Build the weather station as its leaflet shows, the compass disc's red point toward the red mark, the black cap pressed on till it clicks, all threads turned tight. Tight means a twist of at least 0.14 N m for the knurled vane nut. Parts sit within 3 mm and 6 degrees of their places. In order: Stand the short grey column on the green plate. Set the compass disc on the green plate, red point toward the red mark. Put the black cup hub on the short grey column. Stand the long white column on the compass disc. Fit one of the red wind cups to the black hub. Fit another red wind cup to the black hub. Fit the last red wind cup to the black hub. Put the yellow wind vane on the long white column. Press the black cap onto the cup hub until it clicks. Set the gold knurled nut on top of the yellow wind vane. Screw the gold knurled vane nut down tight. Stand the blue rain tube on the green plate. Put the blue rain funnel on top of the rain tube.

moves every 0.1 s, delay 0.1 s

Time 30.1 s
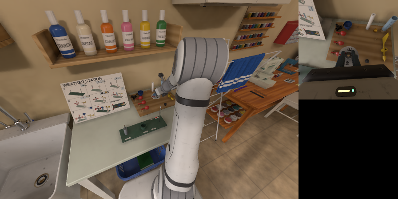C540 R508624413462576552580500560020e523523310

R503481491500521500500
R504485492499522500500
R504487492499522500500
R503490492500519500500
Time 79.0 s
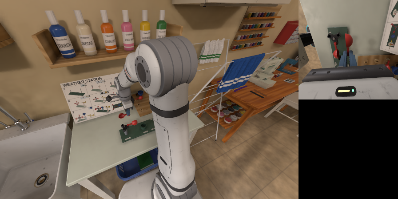C540 R462631367499600500450500587007e504522301

R495498476499466500500
R495499476499466500500
R494501475500466500500
R494503474500468501500
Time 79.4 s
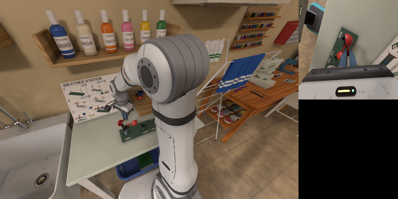C540 R460630357500600499413500550007e505520295

R495508477499472501500
R496512482499476500500
R497513489500483500500
R499510495500490500500
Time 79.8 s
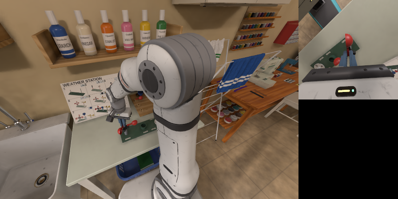C540 R458634348500600499401500512007e506519291

R501506499500495500500
R500502500
hold
hold
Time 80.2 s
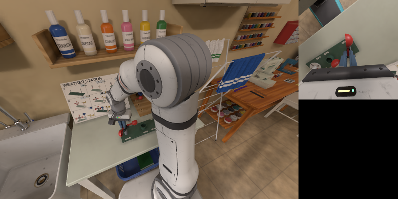C540 R457636347500600499400500505007e505519292

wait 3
R500503500
R500506500499500501500
R500507500
R500506500
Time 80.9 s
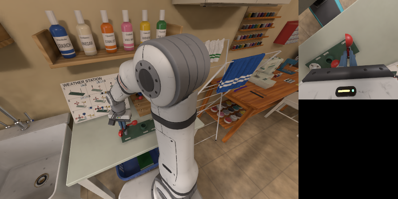C540 R457638347499600498400499505007e504520293

R500503500
hold
hold
R500503500500502500500
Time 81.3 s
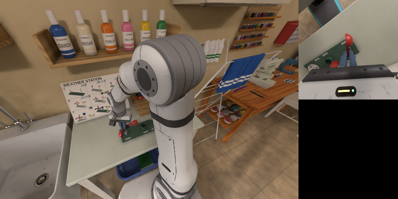C540 R457639347499600498400499505007e504520294

R499506500500503500500
R499507500500503500500
R499505500500503500500
R500503500
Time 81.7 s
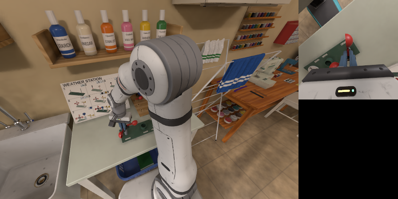C540 R457641347499600498400499509007e503520295

hold
hold
R500501500500500500510
R500501500500500500509
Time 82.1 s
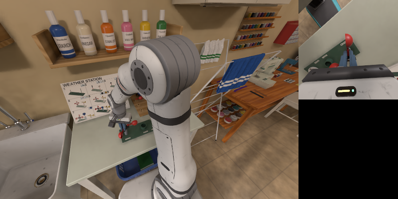C540 R457642347499600498401499510007e502520296

hold
hold
hold
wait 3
R500492500
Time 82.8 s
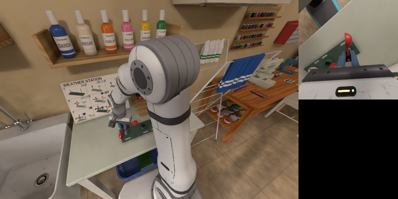C540 R457642347499600498401499510016e502520296

R501484501
R506479508500503500500
R511479519500505500509
R516484534500509499500
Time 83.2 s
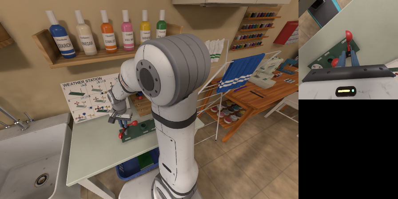C540 R459635350499600498401499513016e505519293

R519490545500513499500
R519496550501515500500
R518500551501516500500
R515503551501517499500
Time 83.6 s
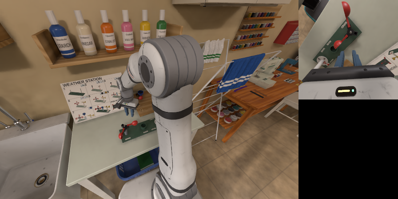C540 R467631372499600499406499535025e505522303

R511505551500518499500
R508507550501519500500
R507508550501519500500
R504510550501519499500
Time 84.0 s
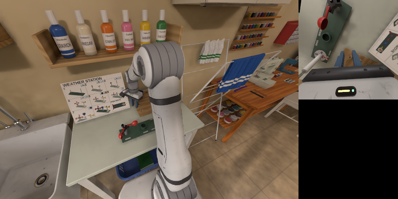C540 R471634391499600499418500557025e503527315

R502512551501519499500
R499514550501518500500
R498515550501518500500
R495517549501517499500
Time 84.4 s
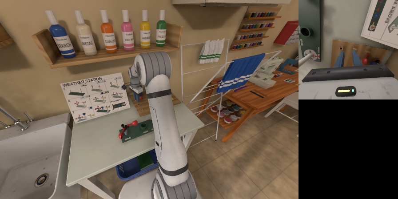C540 R472639413499600499437500577025e500537332

R492519548501515499500
R491520542501512500500
R492519535500509500500
R493515524500506500500
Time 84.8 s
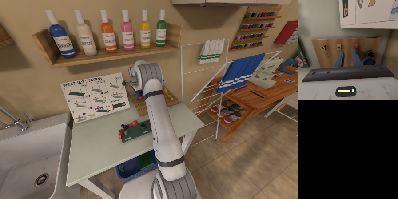C540 R469647432500600500454501589025e496552348

R495512514501504501500
R497506505
R499501501501500500500
hold
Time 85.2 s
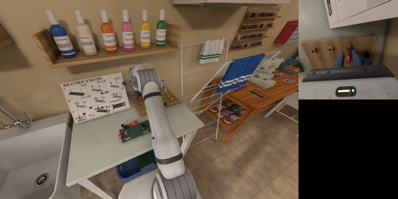C540 R467652438500600500459500591025e494561355

hold
hold
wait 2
R500509500
R500517499
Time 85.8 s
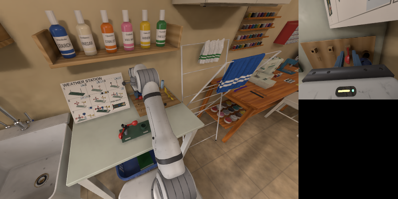C540 R467652438500600500459500591025e494561354

R500518500
R500512500
R500507499
hold
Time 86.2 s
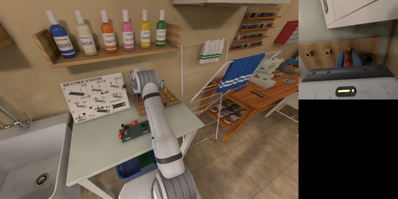C540 R467659438500600500459500591025e494563356

hold
R501499500500500500475
hold
hold
hold
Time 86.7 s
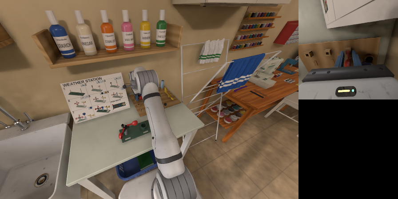C540 R467659438500600500459500591018e494563356

hold
hold
hold
hold
R500492500
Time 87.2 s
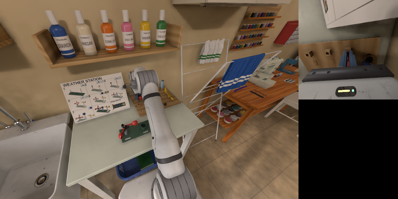C540 R467659438500600500459500591007e494563356

R500485499
R499481497500504500500
R498482493500510500500
R497483485500518500500
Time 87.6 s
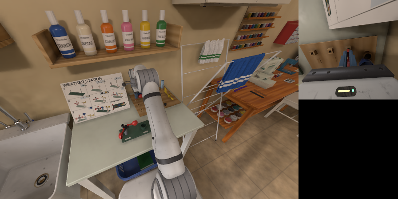C540 R467652436500600500465500594007e494559353

R497485477499526500500
R496487473499530500500
R496490474500532500500
R496492475500533499500
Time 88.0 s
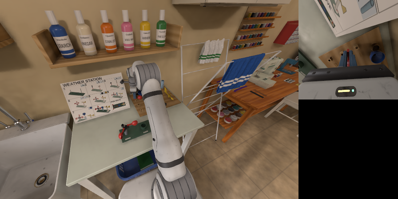C540 R465647427500600500501500600007e494552348

R496492476499534500500
R496493477499534500500
R496494478499534500500
R496494478500535500500
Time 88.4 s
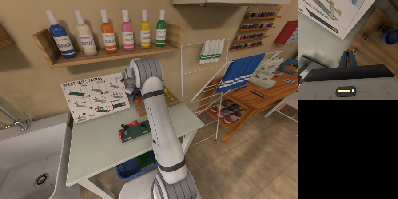C540 R464644417500600500550500586007e494544340

R496495479500535500500
R497495479499535500500
R497495480499535500500
R496495480500535500500
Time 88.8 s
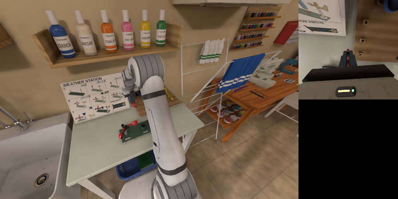C540 R462641408500600499587500549007e495539333

R496496480500535500500
R497496480499534500500
R497496481499534500500
R497496480500535500500
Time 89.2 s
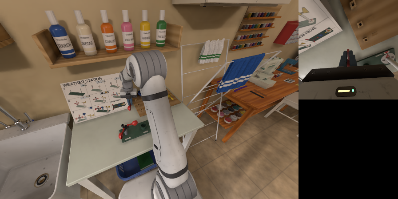C540 R460640399500600499600500499007e495535327

R497496480500535500500
R497496480500535500500
R496496480500535500500
R496496480500535500500
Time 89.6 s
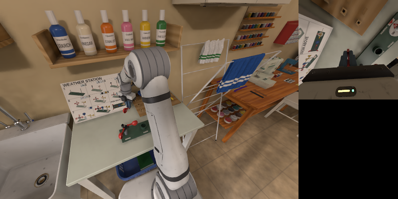C540 R459638389499600500582500442007e496530319

R497496480499535500500
R497496479499535501500
R496497478500534501500
R496496478500534500500
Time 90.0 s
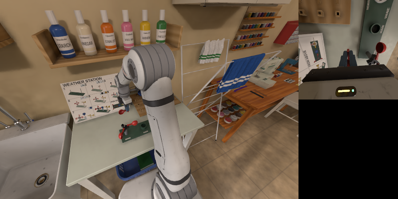C540 R457637381499600500547500412007e497527314

R496497478500534500500
R496497477500534500500
R496497475500534500500
R496497473499534500500
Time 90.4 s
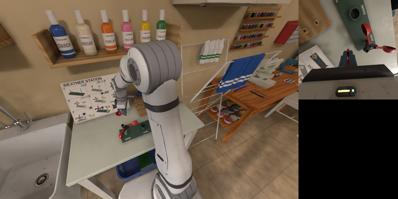C540 R456635371499600501498501400007e499524307

R495498473499532500500
R496499474500528500500
R496500476500524500500
R497503482500517500500
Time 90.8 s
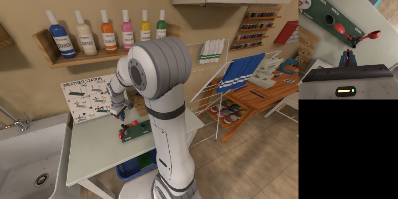C540 R454635360499600501454501411007e501522300

R498505490500510500500
R499503496500505500500
hold
hold
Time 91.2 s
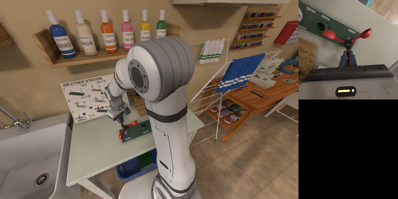C540 R453636356499600501442501418007e501521298

R500500500
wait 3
R500503500
R500506500500501500500
R500507500
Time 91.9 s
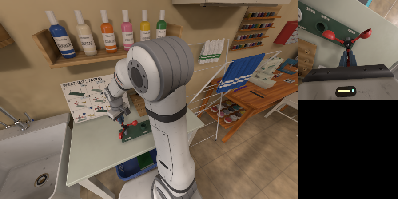C540 R453637356499600501442501419007e501521298

R500505500
hold
hold
R500500500
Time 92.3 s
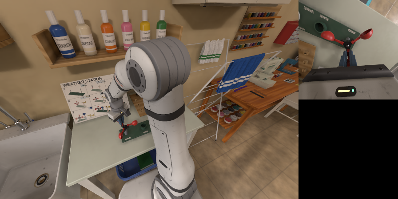C540 R453639356499600501441501419007e500522299

hold
R500501500
R500503500
R500505500
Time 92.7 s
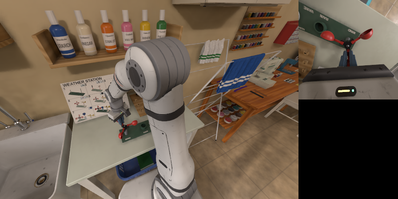C540 R453639356499600501442501419007e500522299

R500506500
R500506500
hold
R500501500
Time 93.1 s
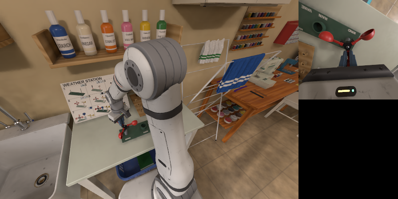C540 R453642356499600501442501419007e499522300

hold
hold
R500500500500500500510
R500500500500500500509
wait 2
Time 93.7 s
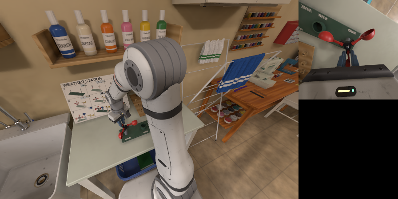C540 R453642356499600501442501419017e499522301

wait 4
R500492500
R501484501
R508481507500496500500
R516483515500492500523
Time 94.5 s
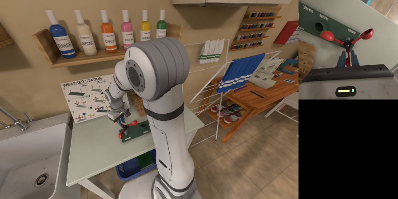C540 R453638356499600501442501419016e500522299

R525490526499486500500
R531497534500481500500
R534501537500478500500
R534503535500476500500
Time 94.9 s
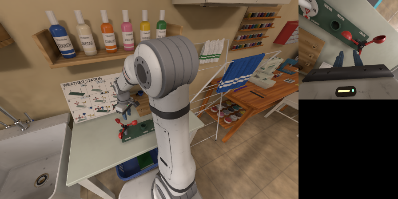C540 R463634367499600501459500409034e504521301

R532503534500474500500
R531504533501473499500
R530504532501473499500
R530504531500472499500
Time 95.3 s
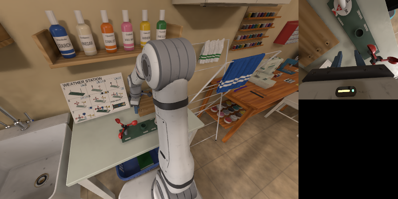C540 R477635382499600500496500400039e506524310

R529504531500472499500
R528505530501472500500
R528505529501471500500
R529505529500471500500
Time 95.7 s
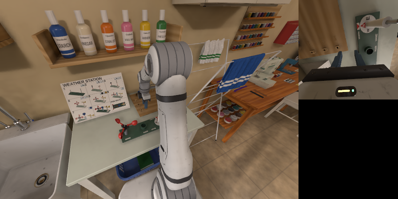C540 R490637395499600500537500407039e509527319

R528505530500471499500
R528505530501471499500
R528505529501471500500
R528506529500472500500
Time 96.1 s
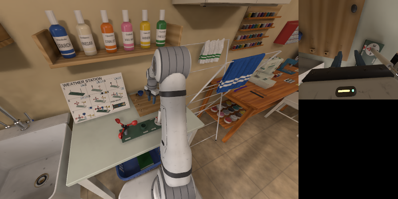C540 R502639408499600499573500432039e513533329

R528507530500472499500
R529506531501472499500
R530506531501472500500
R530507531500473500500
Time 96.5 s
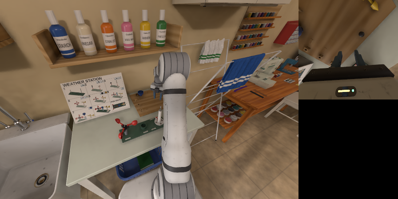C540 R517642423500600500596500474039e519542342

R530508532500473500500
R531508533501474500500
R532508534501476500500
R532509535501477500500
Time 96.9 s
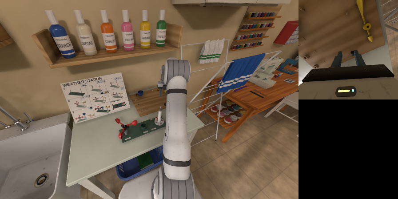C540 R528645435500600499600501509039e524550350

R530511532501480499500
R527511527501484499500
R519509519500489500500
R512508512500494500500
